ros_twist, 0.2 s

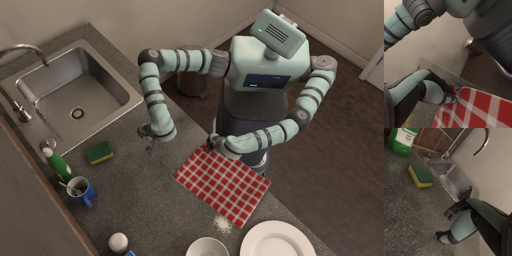R 441 -494 80, 0 0 -100, -64 -77 0, 38, tips 13 14 105, 17 65 106, 4 64 105. L 431 -231 19, 4 -18 -98, 88 47 -5, 0, tips 12 -32 106, 18 -44 106, 4 -43 108. Camera 1025 -306 1159, -51 -1 -86, -5 100 2

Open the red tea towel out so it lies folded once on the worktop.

right_twist: {linear: {x: 0.000, y: 0.000, z: 0.000}, angular: {x: 0.00, y: 0.00, z: 0.00}}
right_gripper: {position: 0.038}
right_thumb: {thumb_x: 0.000, thumb_y: 0.000, thumb_z: 0.000}
right_index: {index_x: 0.000, index_y: 0.000, index_z: 0.000}
right_middle: {middle_x: 0.000, middle_y: 0.000, middle_z: 0.000}
left_twist: {linear: {x: 0.026, y: 0.012, z: 0.046}, angular: {x: -0.04, y: 0.11, z: 0.18}}
left_gripper: {position: 0.000}
left_thumb: {thumb_x: 0.000, thumb_y: 0.000, thumb_z: 0.000}
left_index: {index_x: 0.000, index_y: 0.000, index_z: 0.000}
left_middle: {middle_x: 0.000, middle_y: 0.000, middle_z: 0.000}
